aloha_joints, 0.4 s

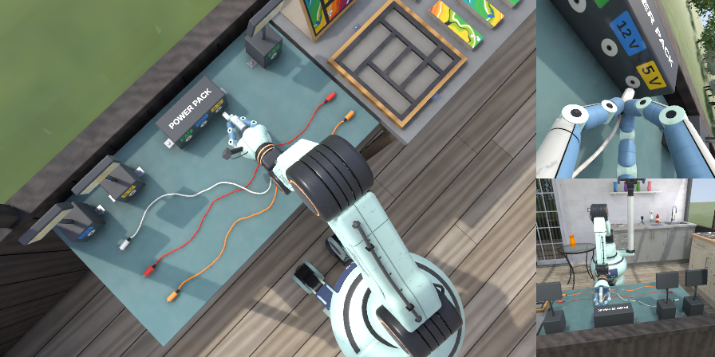R joints 5 43 124 -3 -56 61, 580 -41 870, 88 -3 -48, 20 -88 43, 1, tips 0 -10 146, 5 3 144, -7 6 147. Torso joints 279. Base. Camera 292 104 1914, 10 -10 -99, -69 -73 0
[0.081, 0.755, 2.156, -0.049, -0.974, 1.071, 0.01, 0.000, -0.010, 0.146, 0.005, 0.003, 0.144, -0.007, 0.006, 0.147, 0.279, 0.000, 0.000, 0.000]

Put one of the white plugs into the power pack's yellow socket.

[0.084, 0.772, 2.146, -0.065, -0.993, 1.071, 0.00, 0.000, -0.006, 0.144, 0.003, 0.002, 0.143, -0.002, 0.001, 0.144, 0.279, 0.000, 0.000, 0.000]
